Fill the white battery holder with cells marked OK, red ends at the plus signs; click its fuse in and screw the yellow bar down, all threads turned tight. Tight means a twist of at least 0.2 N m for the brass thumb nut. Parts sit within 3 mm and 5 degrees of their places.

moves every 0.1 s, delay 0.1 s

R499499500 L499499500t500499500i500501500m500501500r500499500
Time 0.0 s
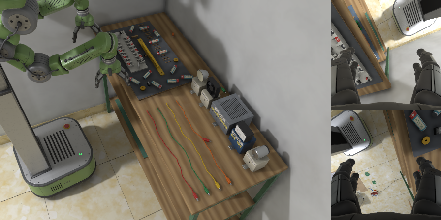C552 R457766500502600506599497512126t518426647i518574647m482574647r482426647e385730484 L417766578506600494400506499126t518574647i518426647m482426647r482574647e340722569

R504499494500502500500 L499485500t500494500i500506500m500506500r500494500
R513499486499504499500 L499464500t500488500i500512500m500512500r500488500e506488501
R522499476498507498500 L499462499t500489500i500512500m500512500r500488500e507488501
R528499468497510498500 L500479499t500491500i500511500m500511500r500489500
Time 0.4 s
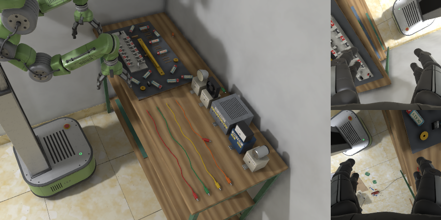C552 R461766497503600506600497508126t518426647i518574647m482574647r482426647e387730484 L417757579506600494400506499115t518565647i518435647m482435647r482565647e341719569

R530498461497511498500 Lt500494500i500511500m500511500r500489500
R529496459497511498500 Lt500495500i500511500m500511500r500489500
R526495457496510498500 Lt500495500i500511500m500511500r500489500
R523494456496510498500 Lt500493500i500511500m500511500r500489500
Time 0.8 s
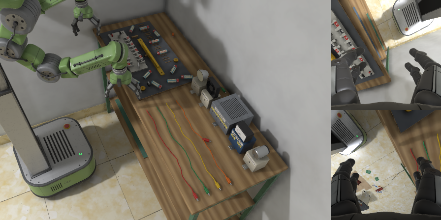C552 R471765483505600502600495495126t518426647i518574647m482574647r482426647e396730484 L418754578506600494400506499096t518558647i518446647m482446647r482554647e342717570

R519493455496510498500 Lt500492500i500511500m500511500r500489500
R517492453496511498500 Lt500492500i500511500m500511500r500489500
R514492453496510499500 Lt500491500i500512500m500512500r500488500
R512491452497510499500 Lt500491500i500512500m500512500r500488500
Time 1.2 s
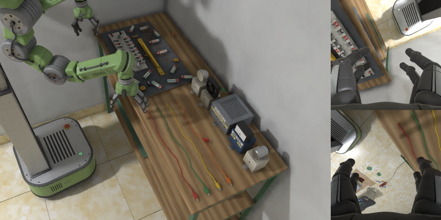C552 R480763464506600496598493480126t518426647i518574647m482574647r482426647e405729480 L417754578506600494400506499074t518549647i518459647m482459647r482541647e342717570

R508491457497509499500 Lt500491500i500512500m500512500r500488500
R505493464497507499500 Lt500491500i500511500m500511500r500488500
R502495477498504499500 Lt500488500i500506500m500506500r500494500
Lt500488500i500505500m500505500r500495500
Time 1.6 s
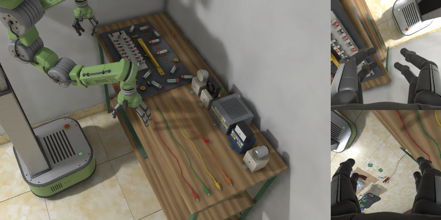C552 R483760446506599492595492468126t518426647i518574647m482574647r482426647e412727475 L418754578506600494400505499050t518538647i518472647m482472647r482528647e342717570

R499498498 Li500501500m500501500r500499500
R498499501499500500500 Lt500490497i500518495m500518495r500483495
Lt500497500i500501500m500501500r500499500
Lt500493498i500508497m500508497r500492497
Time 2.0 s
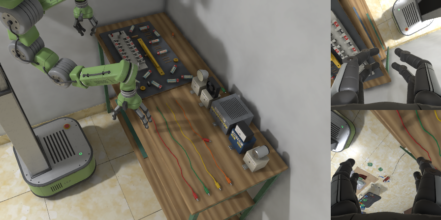C552 R484759443506599491594491467126t518426647i518574647m482574647r482426647e413726474 L418754578506600494400505499031t518526647i518478646m482478646r482522646e342717570

R499499500 Lt500500501i500492502m500492502r500507502
Li500495501m500495501
L497499500
hold
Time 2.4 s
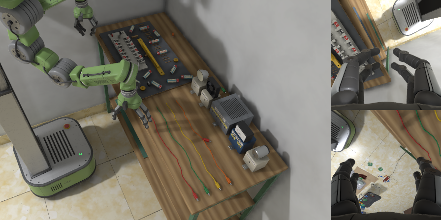C552 R484759443506599491594491467126t518426647i518574647m482574647r482426647e413726474 L418754578505600494400505499026t518522646i518480646m482480646r482520646e342717570

hold
Lr500501500
hold
B501499500
B506493498
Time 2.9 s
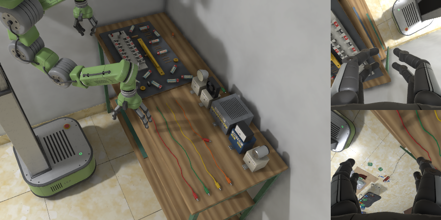C552 R484759443506599491594491467126t518426647i518574647m482574647r482426647e413726474 L417754578505600494400505499029t518523646i518478646m482478646r482523647e342717570

B515483495
B525471492
B534461490
B539455488
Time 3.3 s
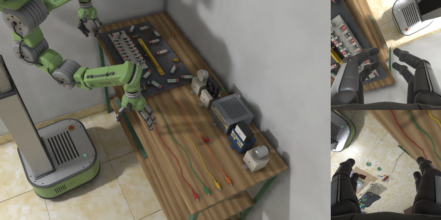C552 R491758438507599490593490466126t518426647i518574647m482574647r482426647e420726470 L426753575506600494400506501029t518523646i518478646m482478646r482523647e350717567

B541453487
B538456488
B533461490
B525470492
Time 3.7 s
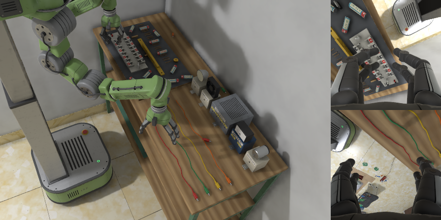C552 R515760424505599491592492462126t518426647i518574647m482574647r482426647e442726460 L456754563504600494400505504029t518523646i518478646m482478646r482523647e376717559

B516482495
hold
hold
hold
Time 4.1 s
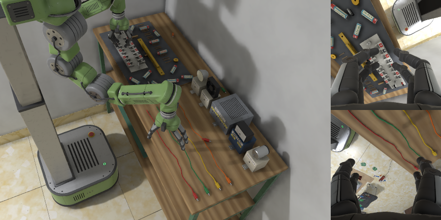C552 R521760419505599490592491461126t518426647i518574647m482574647r482426647e451726455 L463754558505600494400505506029t518523646i518478646m482478646r482523647e386717555

hold
hold
hold
hold
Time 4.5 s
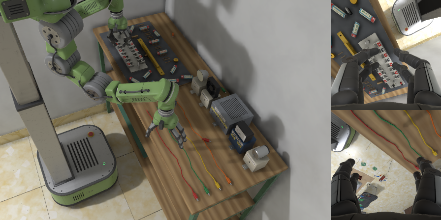C552 R520759420506599490592491461126t518426647i518574647m482574647r482426647e452726455 L462754559505600494400506506029t518523646i518478646m482478646r482523647e387717555

hold
hold
hold
hold
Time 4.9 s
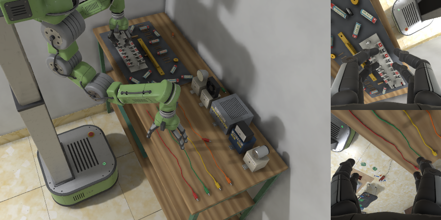C552 R521759420506599490592491461126t518426647i518574647m482574647r482426647e452726455 L463754559505600494400505506029t518523646i518478646m482478646r482523647e387717555

R499503500e501503500 L499503500e501503500
R500510500e501510500 L500510500e501510500
R500519500e500518500 L500518500e500518500
R499524500e500524500 L499524500e500524500
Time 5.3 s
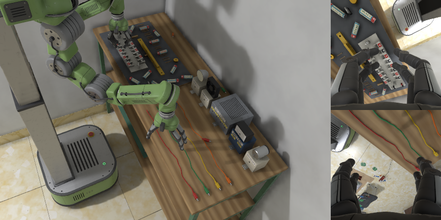C552 R520761420506599490592491461126t518426647i518574647m482574647r482426647e452728455 L462756559505600494400505506029t518523646i518478646m482478646r482523647e387719555

R498527501e499527500 L498528500e499527500
R498526501e500526500 L498527500e499526500
R499522500e500523500 L498524500e500524500
R499517500e501520500 L498518500e501520500
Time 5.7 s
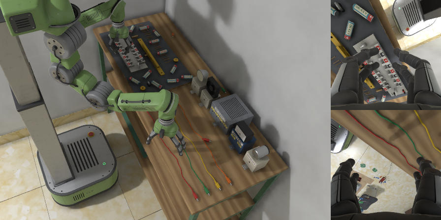C552 R520773420506599490592491461126t518426647i518574647m482574647r482426647e451739455 L462768559505600494400506506029t518523646i518478646m482478646r482523647e387729555

R499509500e501513500 L499509500e502513501
Le501505500
hold
hold
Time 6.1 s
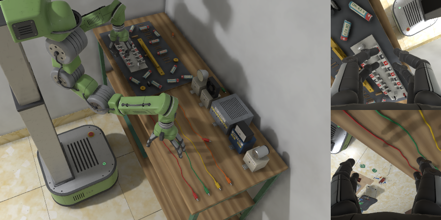C552 R521777420506599490592491461126t518426647i518574647m482574647r482426647e452744455 L463771559505600494400506506029t518523646i518478646m482478646r482523647e387735555

hold
L504500499498513500500
L510500497497527501500e517496503
Re500501500 L516499495495541502500e527492504
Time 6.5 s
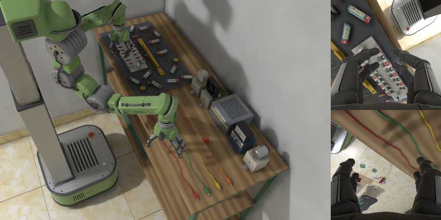C552 R520777420506599490592491461126t518426647i518574647m482574647r482426647e452744455 L464772559504600492402505517029t518523646i518478646m482478646r482523647e388735555

L519498494494548503500
L522498494494552504500
L523499495496553504500
R498499500 L523499495497552505500
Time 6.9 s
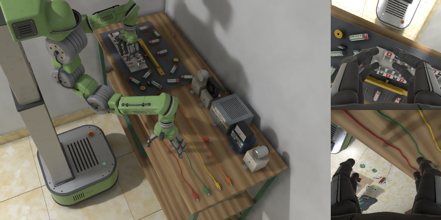C552 R521777420506599490592491461126t518426647i518574647m482574647r482426647e452744455 L472771556490599486434504575029t518523646i518478646m482478646r482523647e401728557

L523499496498552506500
L524498495498551506500e544481495
L525499495500549506500e541489491
L526499495501548505500e538491488
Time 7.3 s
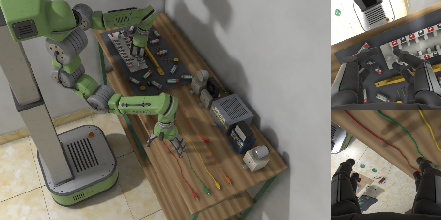C552 R521777420506599490592491461126t518426647i518574647m482574647r482426647e452744455 L482771554474596496500504600029t518523646i518478646m482478646r482523647e419717555

L526498495502548505500e533491485
L526499494503548504500e528496483
Re501500500 L527499493504547504500e522502481
L526498493504546503500
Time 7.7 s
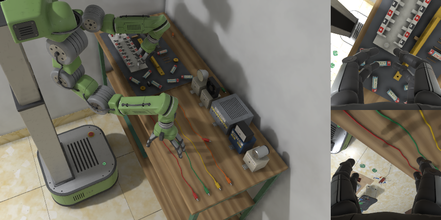C552 R521777420506599490592491461126t518426647i518574647m482574647r482426647e452745455 L493771552471594519563503578029t518523646i518478646m482478646r482523647e433713549

L526498493505546502500
L526499492505545501500
L526500491505544500500
L525500490505544499500
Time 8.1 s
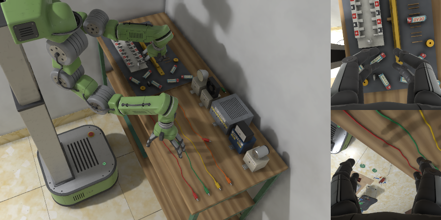C552 R521777420506599490592491461126t518426647i518574647m482574647r482426647e452745455 L503770549484591538595503532029t518523646i518478646m482478646r482523647e438713542

L524500490506544498500
L523500490505542497500
L522499490504542497500
L522500490504541496500
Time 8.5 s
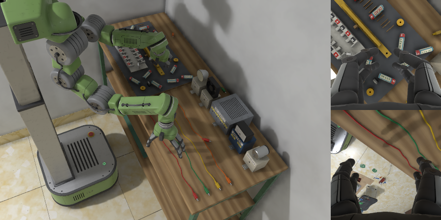C552 R520777420506599490592491461126t518426647i518574647m482574647r482426647e452745455 L516770544515588546594502465029t518523646i518478646m482478646r482523647e434718538

L521500490504541495500
L520500491503540495500
L520499491502540495500
L520502491501540494500
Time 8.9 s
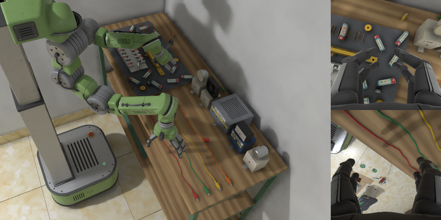C552 R520777420506599490592491461126t518426647i518574647m482574647r482426647e452745455 L525770540539585536565502424029t518523646i518478646m482478646r482523647e426724540

L518506491501538494500
L513516494500529495500
L508525496499519496500
L503528498499509497500
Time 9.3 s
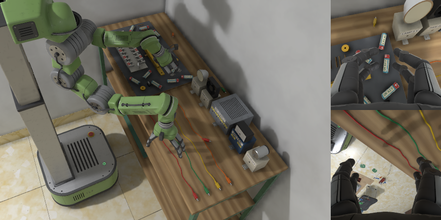C552 R520777420506599490592491461126t518426647i518574647m482574647r482426647e452745455 L533774535558581511518501402029t518523646i518478646m482478646r482523647e422729544

L500522500499503498500
L498512501
hold
hold
